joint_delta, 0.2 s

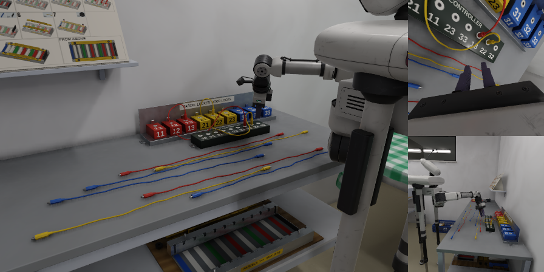R joints 68 108 -83 110 86 -87 -1, 758 -134 121, 32 -25 -91, 63 -66 41, 24. Torso joints 574. Base. Camera -209 723 511, 79 -49 -36, -52 -85 0

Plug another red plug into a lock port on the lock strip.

R482498502492493441426500
